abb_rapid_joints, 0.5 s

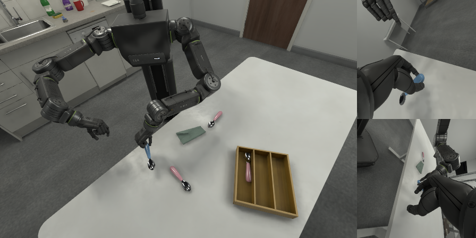R joints 79 53 -83 90 117 -63 -89, 542 -178 143, 32 12 -94, -34 94 0, 21, tips 13 16 104, 13 62 105, 6 37 62, -8 34 56, -18 33 50. L joints 53 23 -60 91 57 -64 -19, 552 2 65, 16 7 -98, -34 94 1, 9, tips 13 -24 104, 14 -55 106, 5 -37 52, -8 -36 47, -19 -35 42. Torso joints 653. Camera 951 217 714, -64 -8 -76, 0 100 -10
T_ROB_R: MoveAbsJ [79.2,52.5,-82.9,89.8,117.2,-62.7,-88.5], vmax, fine, tool0;
T_ROB_R: g_MoveTo 21.2;
T_ROB_R: Set_thumb [12.8,15.7,104.2];
T_ROB_R: Set_index [13.0,62.5,105.2];
T_ROB_R: Set_middle [5.5,36.5,62.4];
T_ROB_R: Set_ring [-8.5,33.9,55.8];
T_ROB_R: Set_little [-18.1,33.2,50.1];
T_ROB_L: MoveAbsJ [53.4,23.4,-60.1,90.8,57.4,-64.0,-18.5], vmax, fine, tool0;
T_ROB_L: g_MoveTo 9.0;
T_ROB_L: Set_thumb [13.0,-24.4,104.1];
T_ROB_L: Set_index [13.7,-54.5,105.6];
T_ROB_L: Set_middle [5.2,-37.4,52.3];
T_ROB_L: Set_ring [-8.2,-35.9,46.8];
T_ROB_L: Set_little [-18.8,-35.5,42.5];
Set_torso [652.5];

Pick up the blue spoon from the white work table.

T_ROB_R: MoveAbsJ [79.1,52.5,-82.9,89.8,117.3,-62.7,-88.6], vmax, fine, tool0;
T_ROB_R: g_MoveTo 21.1;
T_ROB_R: Set_thumb [12.9,15.6,104.2];
T_ROB_R: Set_index [13.0,62.7,105.2];
T_ROB_R: Set_middle [5.7,36.5,62.6];
T_ROB_R: Set_ring [-8.5,34.2,55.8];
T_ROB_R: Set_little [-17.7,33.4,50.2];
T_ROB_L: MoveAbsJ [51.2,22.8,-60.8,88.2,56.5,-60.7,-20.4], vmax, fine, tool0;
T_ROB_L: g_MoveTo 0.0;
T_ROB_L: Set_thumb [14.1,-30.3,103.2];
T_ROB_L: Set_index [13.3,-46.6,103.6];
T_ROB_L: Set_middle [5.2,-37.4,53.3];
T_ROB_L: Set_ring [-8.2,-36.0,46.6];
T_ROB_L: Set_little [-18.6,-35.5,42.4];
